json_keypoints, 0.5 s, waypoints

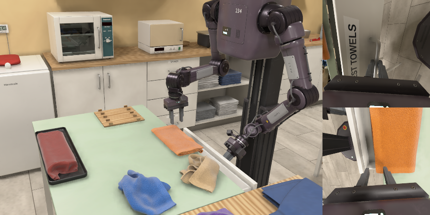R 335 -106 851, -9 0 -100, 100 -1 -9, 40. L 211 117 696, 74 0 -67, -67 0 -74, 11. Base. Camera 1045 1099 1482, -43 -82 -38, -89 45 2
{"right": {"points": [346.1, -105.8, 970.4, 305.4, -105.5, 853.6, 365.2, -106.2, 848.2]}, "left": {"points": [121.9, 116.4, 776.8, 200.6, 116.6, 684.9, 221.3, 116.7, 707.8]}, "base": [0.0, 0.0, 0.000]}

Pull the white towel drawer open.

{"right": {"points": [345.2, -105.6, 970.7, 304.6, -105.3, 853.8, 364.4, -106.1, 848.5]}, "left": {"points": [54.3, 116.4, 789.8, 117.6, 116.2, 687.0, 138.6, 116.1, 703.4]}, "base": [-0.1, 0.0, 0.000]}
